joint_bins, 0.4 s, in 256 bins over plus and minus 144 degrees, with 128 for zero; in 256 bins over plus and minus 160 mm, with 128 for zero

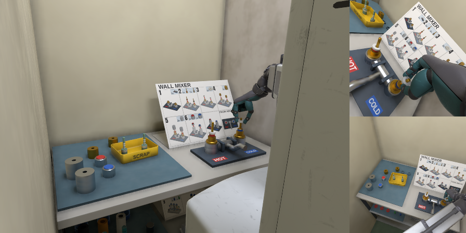R joints 37 88 150 35 -72 -69, 648 -313 134, 1 0 -100, 90 44 1, 20, tips 15 29 122, 23 63 123, 6 66 123, -8 29 69, -17 31 61. Torso joints 699. Base. Camera -147 353 433, 88 -39 -28, -40 -92 2

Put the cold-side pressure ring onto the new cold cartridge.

128 126 129 128 129 127 14 128 128 128 128 128 128 128 128 128 128 128 128 128 128 128 128 128 128 128
